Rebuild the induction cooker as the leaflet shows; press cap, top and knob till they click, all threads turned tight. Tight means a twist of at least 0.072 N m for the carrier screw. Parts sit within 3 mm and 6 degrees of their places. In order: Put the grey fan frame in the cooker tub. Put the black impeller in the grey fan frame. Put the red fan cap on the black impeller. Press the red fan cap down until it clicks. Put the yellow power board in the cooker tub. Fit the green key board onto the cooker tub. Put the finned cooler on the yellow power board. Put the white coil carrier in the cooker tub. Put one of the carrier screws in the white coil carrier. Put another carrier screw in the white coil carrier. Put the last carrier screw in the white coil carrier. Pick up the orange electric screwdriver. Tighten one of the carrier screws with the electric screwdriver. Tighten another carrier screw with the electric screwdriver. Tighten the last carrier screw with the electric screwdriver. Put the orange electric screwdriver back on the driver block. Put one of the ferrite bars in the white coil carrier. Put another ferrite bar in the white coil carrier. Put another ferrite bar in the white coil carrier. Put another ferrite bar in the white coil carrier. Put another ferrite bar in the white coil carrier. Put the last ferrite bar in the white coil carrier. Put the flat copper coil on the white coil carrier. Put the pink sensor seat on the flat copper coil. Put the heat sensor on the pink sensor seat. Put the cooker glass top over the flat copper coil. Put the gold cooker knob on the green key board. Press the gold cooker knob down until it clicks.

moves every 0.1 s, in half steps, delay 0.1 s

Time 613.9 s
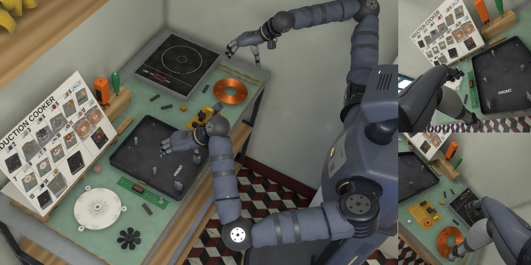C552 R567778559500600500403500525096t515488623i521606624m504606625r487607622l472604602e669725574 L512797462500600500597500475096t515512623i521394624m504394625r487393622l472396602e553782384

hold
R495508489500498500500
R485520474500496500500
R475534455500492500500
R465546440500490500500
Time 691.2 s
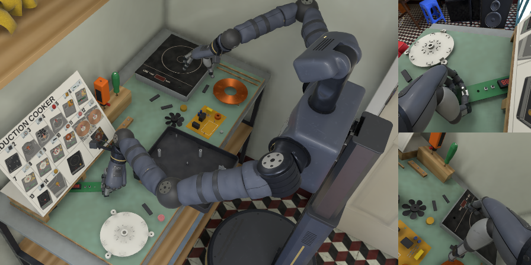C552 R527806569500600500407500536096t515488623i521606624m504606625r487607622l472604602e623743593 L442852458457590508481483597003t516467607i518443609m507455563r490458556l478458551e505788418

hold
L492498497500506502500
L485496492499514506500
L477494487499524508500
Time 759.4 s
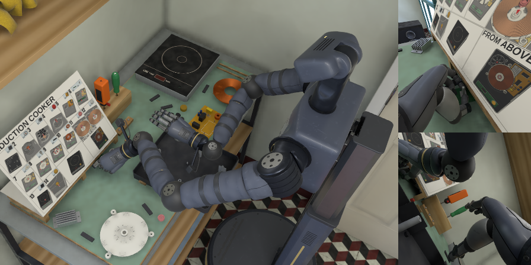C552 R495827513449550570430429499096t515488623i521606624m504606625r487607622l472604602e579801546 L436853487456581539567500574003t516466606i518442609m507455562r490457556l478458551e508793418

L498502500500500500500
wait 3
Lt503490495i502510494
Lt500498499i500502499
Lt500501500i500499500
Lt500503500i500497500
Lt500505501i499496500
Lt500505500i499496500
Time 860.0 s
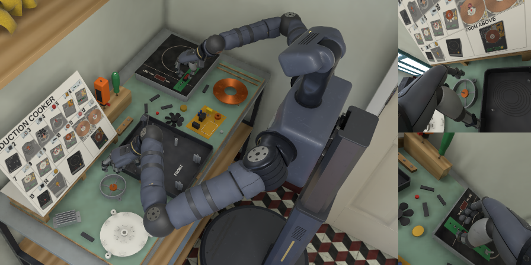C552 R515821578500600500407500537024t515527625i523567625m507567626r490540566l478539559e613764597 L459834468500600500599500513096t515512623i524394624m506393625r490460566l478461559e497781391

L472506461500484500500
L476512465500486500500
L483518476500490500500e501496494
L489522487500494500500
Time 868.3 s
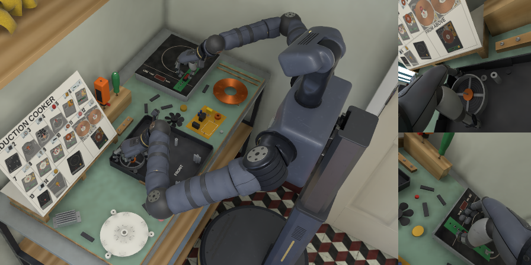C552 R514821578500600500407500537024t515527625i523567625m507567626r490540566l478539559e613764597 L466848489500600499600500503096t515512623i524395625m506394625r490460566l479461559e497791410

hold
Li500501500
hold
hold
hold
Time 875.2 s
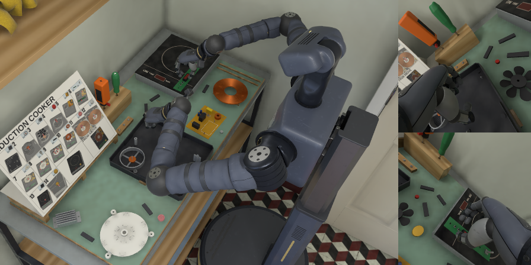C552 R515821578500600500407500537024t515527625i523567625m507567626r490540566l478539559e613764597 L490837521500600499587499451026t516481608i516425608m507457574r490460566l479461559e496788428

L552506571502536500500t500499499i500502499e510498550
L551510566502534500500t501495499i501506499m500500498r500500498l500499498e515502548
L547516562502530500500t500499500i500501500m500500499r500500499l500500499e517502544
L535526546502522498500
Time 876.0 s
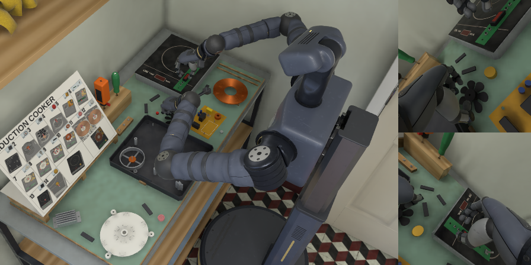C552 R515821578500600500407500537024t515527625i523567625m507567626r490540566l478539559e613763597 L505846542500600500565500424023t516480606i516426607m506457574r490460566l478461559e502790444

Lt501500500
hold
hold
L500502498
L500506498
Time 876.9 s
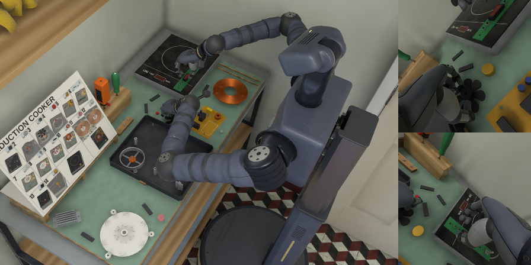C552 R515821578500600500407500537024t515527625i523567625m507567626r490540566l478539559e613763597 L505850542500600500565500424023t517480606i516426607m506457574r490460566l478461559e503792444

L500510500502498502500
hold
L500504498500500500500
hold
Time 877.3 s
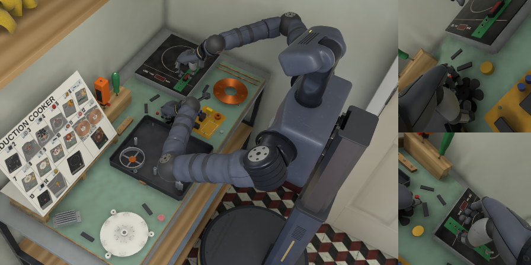C552 R515821578500600500407500537024t515527625i523567625m507567626r490540566l478539559e613763597 L505852542499600500566501425023t517480606i516426607m506457574r490460566l478461559e504793444

hold
Lt500496500i500503500
L500498500t500495500i500505500
hold
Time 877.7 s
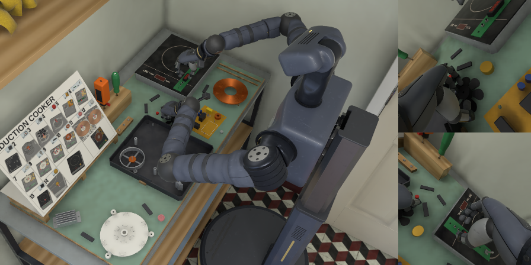C552 R515821578500600500407500537024t515527625i523567625m507567626r490540566l478539559e613763597 L504852542500600500566500425021t517478606i517428607m506457574r490460566l478461559e504793444

Lt500497500i500505500
L500500500i500504501
Li501505501
Lt500501500i500501500
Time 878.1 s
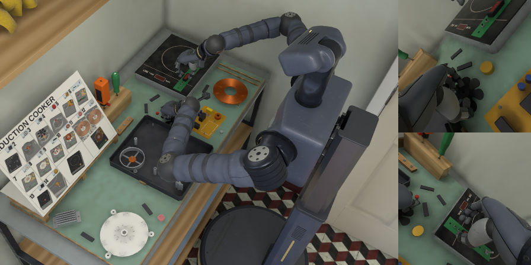C552 R515821578500600500407500537024t515527625i523567625m507567626r490540566l478539559e613763597 L504852542500600500566500425014t517474607i517433608m506457574r490460566l478461559e504793444

Lt500500499i500502498m500500499r500500499
Lt501496498i501503497m500500497r500500497l501500498
Lt501494498i501505498
Lm500500497r500500497l501499497
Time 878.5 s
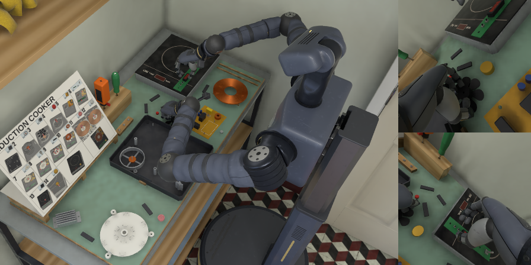C552 R515821578500600500407500537024t515527625i523567625m507567626r490540566l478539559e613763597 L504852542500600500566500425013t517474606i518435607m506456572r490460564l479461558e504793444

Lt500495499i500506499m500500497r500500497
Lt500494498i501507498m500500497r500500497l501500498
Lm500500497r500500497l500500498
Lm500500497l500500498
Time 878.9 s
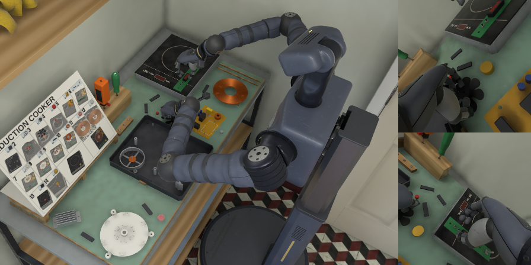C552 R515821578500600500407500537024t515527625i523567625m507567626r490540566l478539559e613763597 L504852542500600500566500425013t517473606i517434608m506456568r490460561l479460555e504793444

L500498500m500500497r500499497l500500498
L498478498
L496452496m500500497r500499498l500499498e482478496
L484434480e470468480
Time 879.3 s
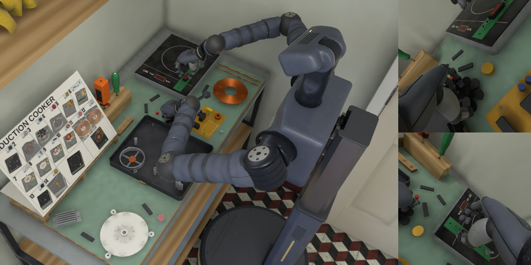C552 R515821578500600500407500537024t515527625i523567625m507567626r490540566l478539559e613763597 L504849541500600500566500425012t517473606i518434608m506456565r490459558l479460553e503793444

L470432460500498500500e464464462
L453450438500496500500m500499499r499499499l500499499
L439474420500494500500
L434492410
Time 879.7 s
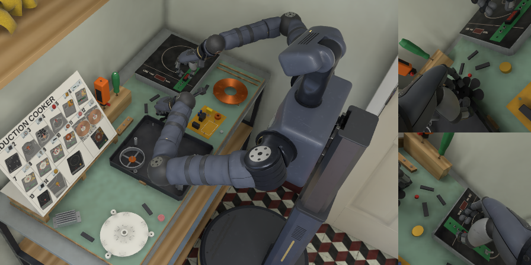C552 R515821578500600500407500537024t515527625i523567625m507567626r490540566l478539559e613764597 L499838534499600501567501426013t517473606i518434608m506456563r490459557l478459552e497786436

L432496410500496498500
L432500410498494498500e486478410
L432500410498494500500e490474412
L434500410500496500500e496474413
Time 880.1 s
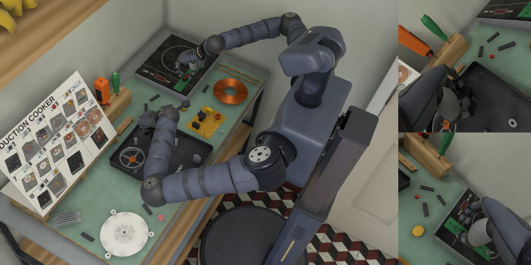C552 R514821578500600500407500537024t515527625i523567625m507567626r490540566l478539559e613764597 L483837512500600500570500429013t517473606i518434608m506455563r490458556l478458551e493783416

L434500412500496500500
L437502416500496500500
L444510425500496500500
L461522451
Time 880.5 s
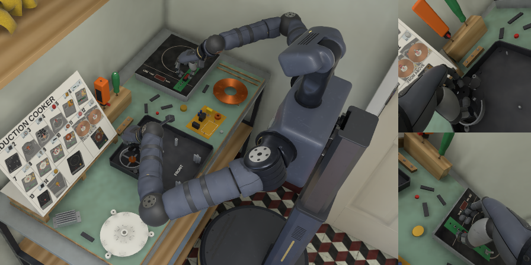C552 R515821578500600500407500537024t515527625i523567625m507567626r490540566l478539559e613764597 L469837494500600500572500431013t517473606i518434608m506455563r490458556l478458551e493778398

L482532478498498500500
L497526494
hold
hold
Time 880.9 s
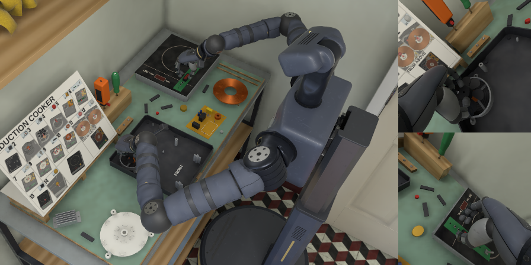C552 R514821578500600500407500537024t515527625i523567625m507567626r490540566l478539559e613764597 L465842489500600499573500432013t517473606i518434608m506455563r490458556l478458551e495779393

hold
hold
L500500500
L500504500
L500508502
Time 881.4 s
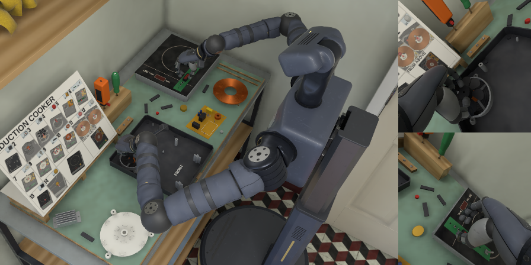C552 R515821578500600500407500537024t515527625i523567625m507567626r490540566l478539559e613764597 L465842489500600500573500432013t517473606i518434608m506455563r490458556l478458551e495779393

L502512502
L500512500
L500512498
L500512498
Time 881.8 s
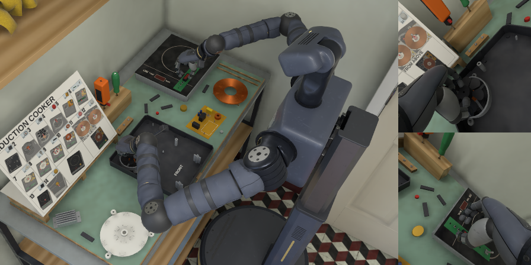C552 R515821578500600500407500537024t515527625i523567625m507567626r490540566l478539559e613764597 L466844489500600499573500432013t517473606i518434608m506455563r490458556l478458551e495780394

L500512500
L500510500
L500510500
L500512500
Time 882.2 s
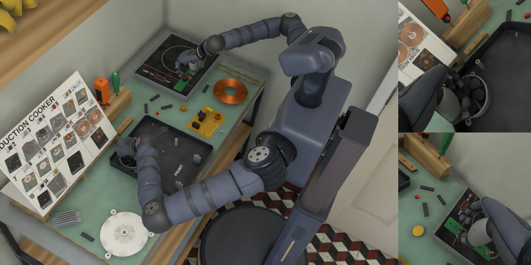C552 R515821578500600500407500537024t515527625i523567625m507567626r490540566l478539559e613764597 L465847489500600499573500432013t517473606i518434608m506455563r490458556l478458551e496781394

L500512500
L500512500e498496502
L502508500e498496502
hold
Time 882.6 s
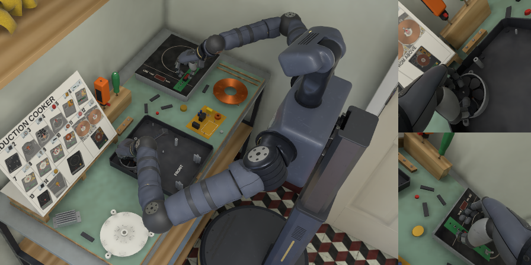C552 R515821578500600500407500537024t515527625i523567625m507567626r490540566l478539559e613764597 L465849489500600499573500432013t517473606i518434608m506455563r490458556l478458551e496781395

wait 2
Lt500497499i501505498r500499500
Lt500499500i500501500r500499500
Lt500501500i500499500r500501500
Lt500503500i500498500r500501500
Lt500504501i500497500
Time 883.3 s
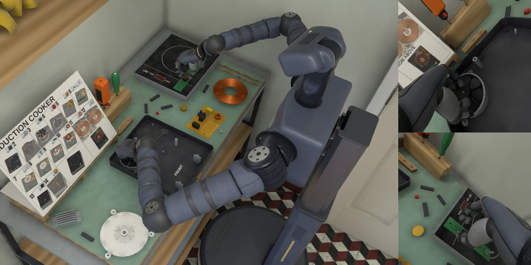C552 R515821578500600500407500537024t515527625i523567625m507567626r490540566l478539559e613764597 L466850489500600500573500432014t517474607i518433608m506455563r490458556l478458551e496781395

Lt500504501i500497500
Lt499502500
Lt499501499
L500494500
L500474502t500501499
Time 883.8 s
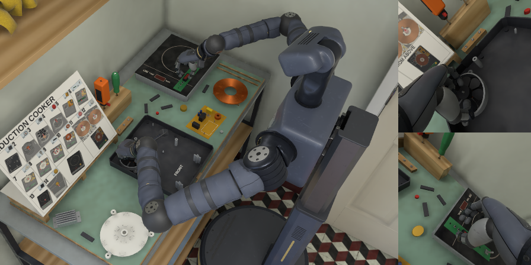C552 R515821578500600500407500537024t515527625i523567625m507567626r490540566l478539559e613764597 L466850489500600499573500432020t516478607i518430608m506455563r490458556l478458551e496781395

L503454512500502500500t501495500i500505500m500501512r500501510l501503508
L512448538500508500500t501495500
L523456565500514500500
L530474586500516500500t501498500r500500502l500500502
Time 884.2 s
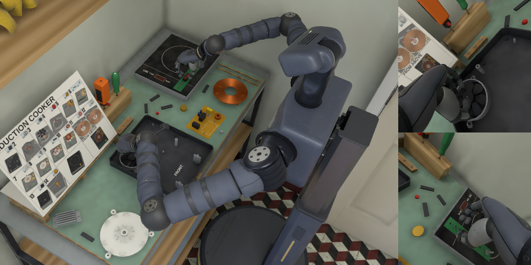C552 R515821578500600500407500537024t515527625i523567625m507567626r490540566l478539559e613764597 L467842492500600500571500430014t517474606i518434608m506457572r490460564l479461557e494779396

L533492594500518500500t500502500i500501499
L535498599500518500500t500500499i501503498m500500498r500500499l500500499e492504586
L535500597500518500500t500499500i500500499m499500500r500500501l501500500e496500588
L533498596502520500500t500498500i500501500m500500499r500500499
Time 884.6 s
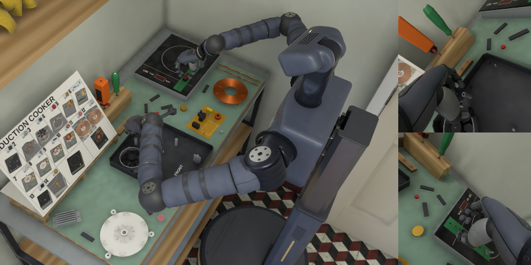C552 R515821578500600500407500537024t515527625i523567625m507567626r490540566l478539559e613764597 L473839512500600499562499421013t517474606i518436607m506457574r490460566l478461559e492780412

L535500597502520500500t500500501i499498501m500500501r500500501l500500501
L535498599502518500500t500499500
L533502596500518500500
L530510588500516502500
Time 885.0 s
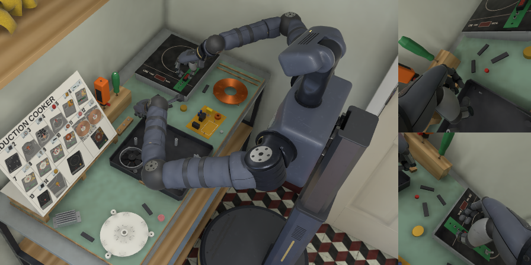C552 R515821578500600500407500537024t515527625i523567625m507567626r490540566l478539559e613764597 L481839533500600500550500413012t517472607i517435607m506457574r490460566l479461560e493781431

L526522571502514502500e522500569
L519534548502510500500e523510547
L509540525502506500500e519516528
L505542511
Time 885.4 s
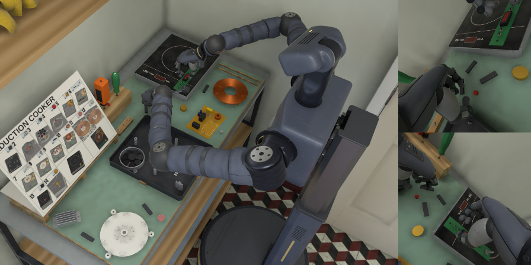C552 R515822578500600500407500537024t515527625i523567625m507567626r490540566l478539559e613764597 L486843548500600499541500409011t517471606i517434608m506457574r490460567l478461560e498782447

L500534502
L500520500
hold
hold
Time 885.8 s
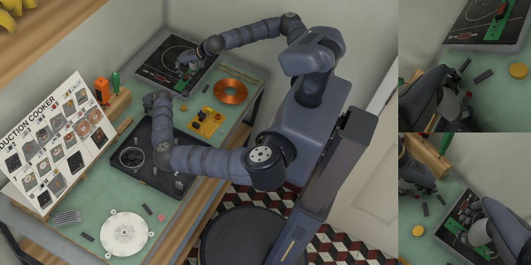C552 R514821578500600500407500537024t515527625i523567625m507567626r490540566l478539559e613764597 L486850550500600500540500408011t517471606i517434608m506457574r490460567l478461560e501785449

hold
L500508498
L500516498
L500520498
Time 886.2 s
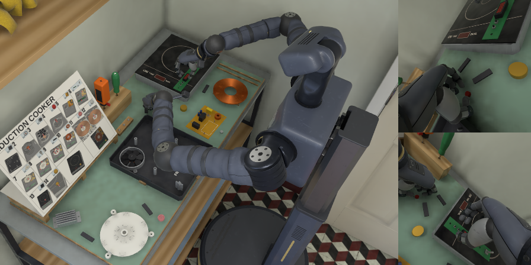C552 R515821578500600500407500537024t515527625i523567625m507567626r490540566l478539559e613764597 L486852550500600500540500408011t517471606i517434608m506457574r490460567l478461560e501785449

L500516500
L500510500
hold
L500500498
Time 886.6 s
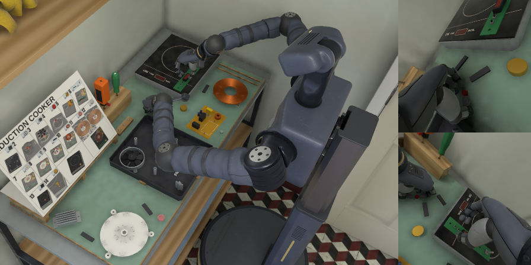C552 R515821578500600500407500537024t515527625i523567625m507567626r490540566l478539559e613764597 L486854550500600500540500408011t517471606i517434607m506457574r490460567l478461560e502787449

Lt500496500i500504500
Lt500495500
Li500505500
Li500505500
Li500505500
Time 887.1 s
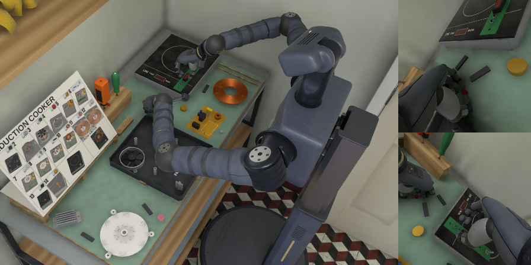C552 R515821578500600500407500537024t515527625i523567625m507567626r490540566l478539559e613764597 L486854550500600500540500408005t517467606i518438608m506457574r490460567l478461560e502787449

Lt500499500i500505500
Lt500502500i500501500r500500499
Lt501499498i501502498m500500499r500500498l501500499
Lt501496497i501504497m500500497r500500497l501500497
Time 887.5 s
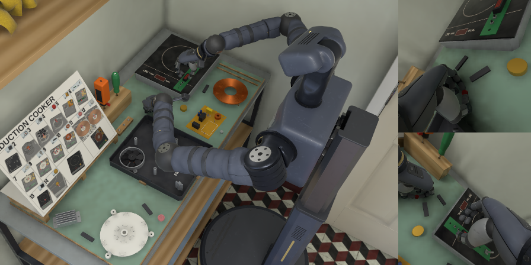C552 R515821578500600500407500537024t515527625i523567625m507567626r490540566l478539559e613764597 L486854550500600500540500408003t517467607i518441608m506457574r490460567l478461560e502787449

Lr500500497
Lt500495499i500504499m500500497r500500497l501500497
Lm500500497r500500497
Li501505498m500500497r500500497l501499498
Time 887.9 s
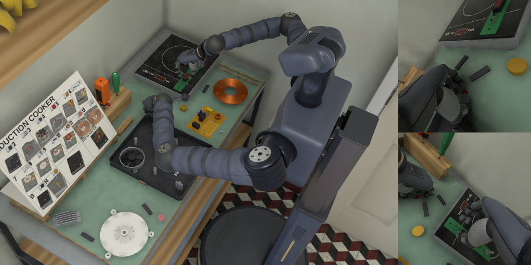C552 R515821578500600500407500537024t515527625i523567625m507567626r490540566l478539559e613764597 L486854550500600500540500408001t518466605i519442607m506457571r490460563l479461557e502787449

Lm500500497r500500497l500500498
Lt501495498i501506497m500500497l500500498
L500496500m500500497r500499497l500500498
L500476498
